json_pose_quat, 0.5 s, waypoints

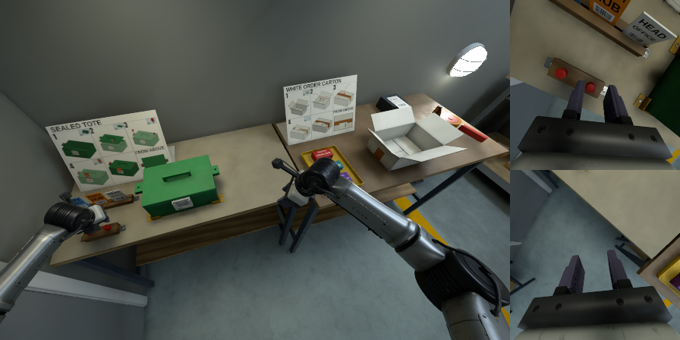R 571 -38 220, 11 41 -91, 97 -26 0, 40. L 437 624 97, 29 28 -91, 70 -72 0, 33. Base. Camera 234 12 783, 60 10 -79, 16 -99 0
{"right": {"position": [0.571, -0.038, 0.220], "rotation": [0.132, -0.773, -0.596, -0.172], "gripper": 0.040}, "left": {"position": [0.437, 0.624, 0.097], "rotation": [0.077, -0.906, -0.369, -0.193], "gripper": 0.033}, "base": [0.000, 0.000, 0.000]}

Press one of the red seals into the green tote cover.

{"left": {"position": [0.438, 0.630, 0.077], "rotation": [0.081, -0.904, -0.373, -0.195]}}
